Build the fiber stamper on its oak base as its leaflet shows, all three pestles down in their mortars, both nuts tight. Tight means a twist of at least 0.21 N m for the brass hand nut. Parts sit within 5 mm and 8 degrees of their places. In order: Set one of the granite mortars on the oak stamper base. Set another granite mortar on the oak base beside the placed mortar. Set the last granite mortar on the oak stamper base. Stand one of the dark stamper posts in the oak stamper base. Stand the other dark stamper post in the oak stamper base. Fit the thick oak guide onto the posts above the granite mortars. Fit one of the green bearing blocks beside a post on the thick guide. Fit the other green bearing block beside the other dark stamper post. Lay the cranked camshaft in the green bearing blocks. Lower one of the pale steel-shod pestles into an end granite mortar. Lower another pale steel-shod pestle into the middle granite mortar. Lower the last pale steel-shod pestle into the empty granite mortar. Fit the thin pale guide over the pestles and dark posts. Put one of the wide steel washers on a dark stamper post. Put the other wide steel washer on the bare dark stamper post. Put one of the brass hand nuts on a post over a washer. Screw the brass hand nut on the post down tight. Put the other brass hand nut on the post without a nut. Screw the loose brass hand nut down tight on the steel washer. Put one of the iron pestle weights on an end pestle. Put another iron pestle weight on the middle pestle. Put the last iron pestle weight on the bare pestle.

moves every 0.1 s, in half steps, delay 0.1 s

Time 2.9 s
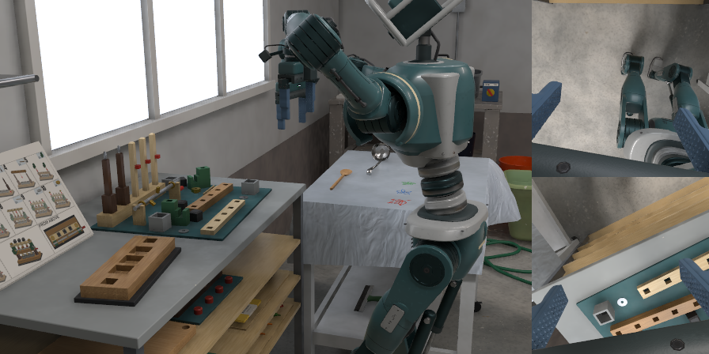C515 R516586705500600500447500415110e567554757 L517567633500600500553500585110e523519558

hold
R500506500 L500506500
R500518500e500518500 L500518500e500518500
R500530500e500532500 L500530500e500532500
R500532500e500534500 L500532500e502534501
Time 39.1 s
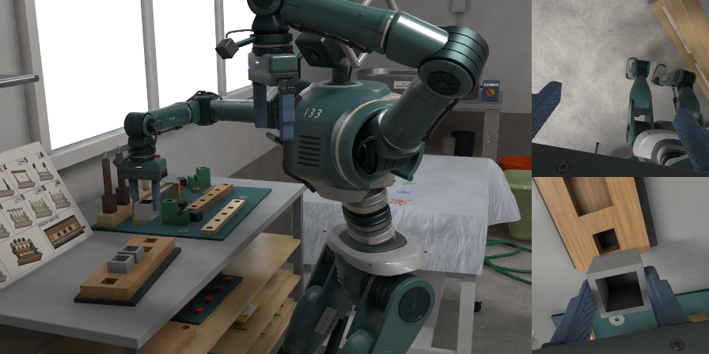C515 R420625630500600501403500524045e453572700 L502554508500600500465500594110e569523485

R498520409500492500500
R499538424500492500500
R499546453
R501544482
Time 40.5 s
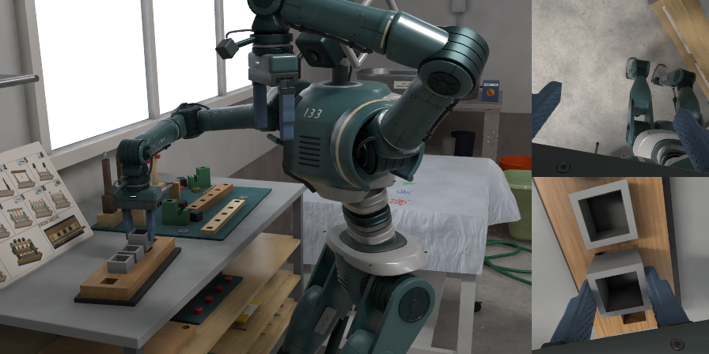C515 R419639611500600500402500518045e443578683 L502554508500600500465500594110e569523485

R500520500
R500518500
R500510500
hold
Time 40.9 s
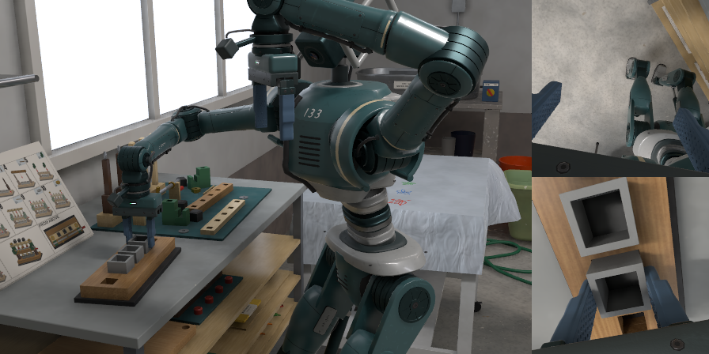C515 R419643611500600500402500518045e444580683 L502554508500600500465500594110e569523485

hold
R500502500500500500514
R500502500500500500512
hold
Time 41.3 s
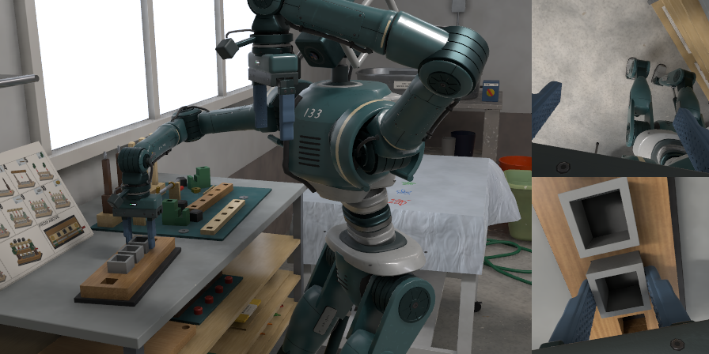C515 R419643611500600500402500518051e444580682 L502554508500600500465500594110e569523485

hold
R500486500
R500460500
R494436510500506500479
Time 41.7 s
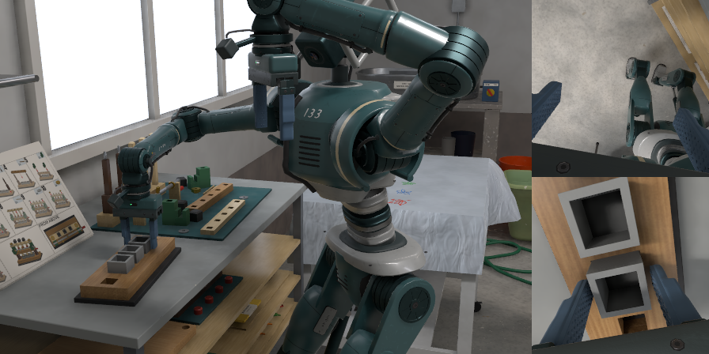C515 R419641611500600500402500518057e443578683 L502554508500600500465500594110e569523485

R486422529500518500500
R477424549500532500500
R467440566500542500500
R460452579500550500500
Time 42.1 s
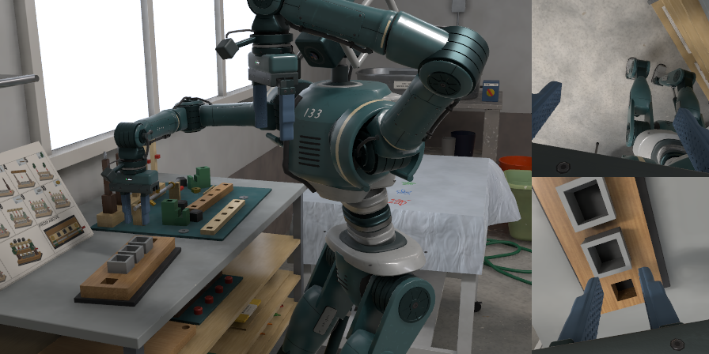C515 R415625619499600500406499534036e446572690 L502554508500600500465500594110e569523485

R459456580500552500500
R459454580500552500500
R458454579500550500500
R458456579501550498500
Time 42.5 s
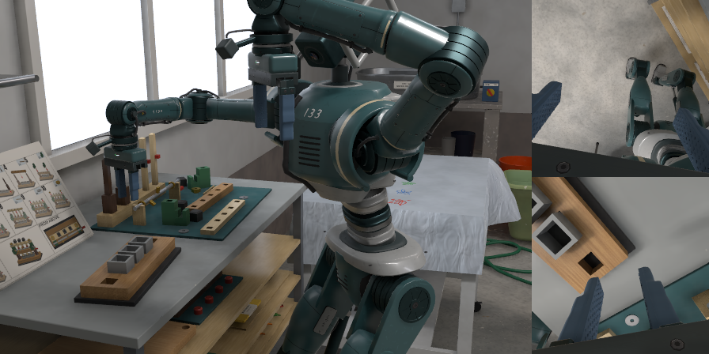C515 R408616634499600500423500564036e450570697 L502554508500600500465500594110e569523485

R459456580503552499500e516480521
R459454580502552501500e513476517
R459454580500552500500
R459456580500552500500
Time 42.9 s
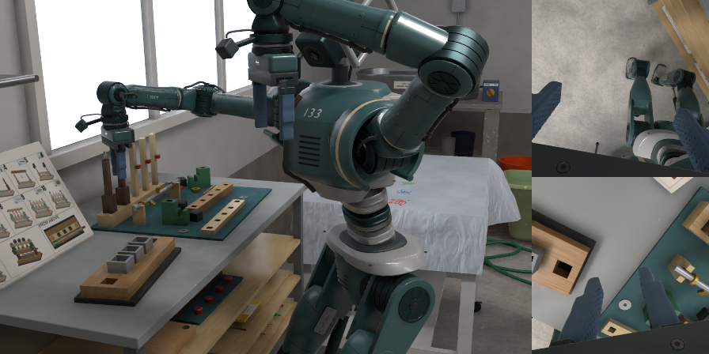C515 R399606652500600500453500588036e454566702 L502554508500600500465500594110e569523485

R458454579502550501500
R459456580502552501500
R458460582502554501500
R459478580502550501500
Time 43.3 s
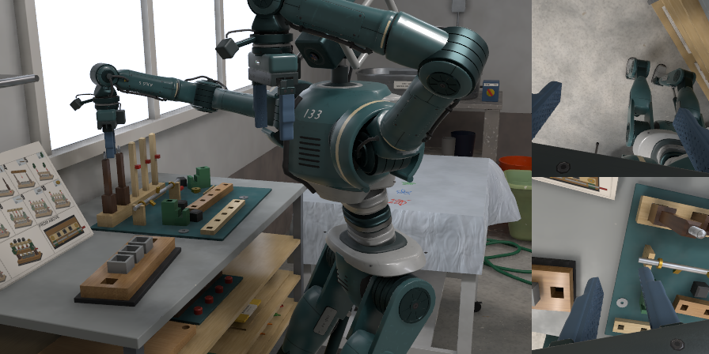C515 R390597669500600500490500600036e455563703 L502553508500600500465500594110e569523485

R460502574500548500500
R470526557500536500500
R484542528502518501500
R495538509
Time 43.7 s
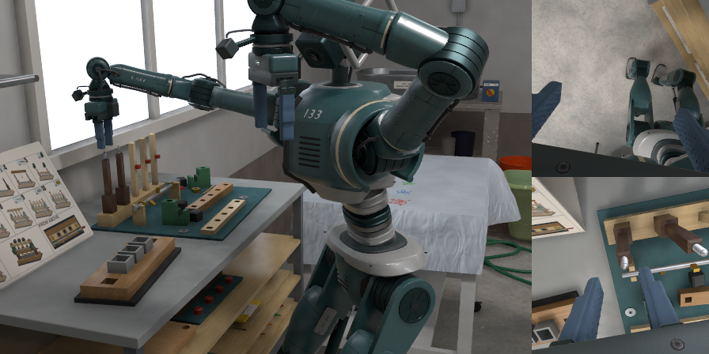C515 R382596685501600499524501597036e453562700 L502554508500600500465500594110e569523485

R500520500
hold
R500500500500500500500
hold
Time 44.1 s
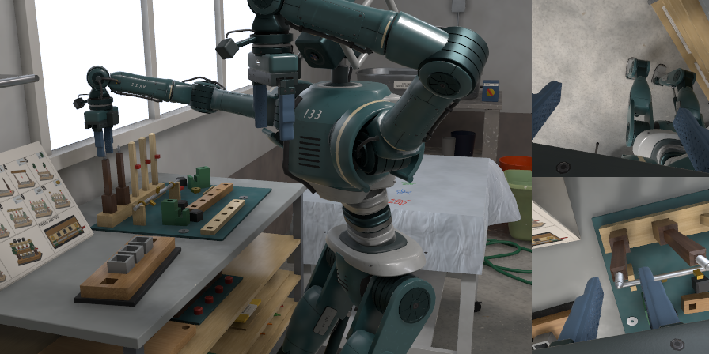C515 R382601686500600500527500596036e454564701 L502554508500600500465500594110e569523485

hold
R499520497
R497540496
R498552499
R500548500
